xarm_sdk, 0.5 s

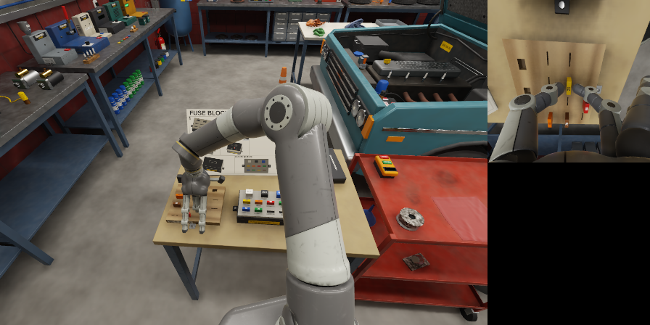R 573 199 53, -2 0 -100, -96 26 2, 14, tips 0 -20 176, 30 125 157, 0 17 178, -30 125 157. Camera 21 140 791, 70 -14 -70, -20 -98 0
arm.set_servo_cartesian([573.4, 199.4, 53.1, 178.9, -0.2, -105.3])
arm.set_gripper_position(78)
arm.move_thumb(0.0, -19.8, 175.6)
arm.move_index(30.3, 124.5, 157.1)
arm.move_middle(0.0, 17.4, 177.7)
arm.move_ring(-30.3, 124.9, 156.7)

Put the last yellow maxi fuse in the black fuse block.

arm.set_servo_cartesian([573.1, 199.5, 53.4, 179.1, -0.1, -105.2])
arm.set_gripper_position(32)
arm.move_thumb(0.0, -15.8, 175.6)
arm.move_index(30.3, 124.5, 157.2)
arm.move_middle(0.0, 13.4, 177.7)
arm.move_ring(-30.3, 124.8, 156.8)
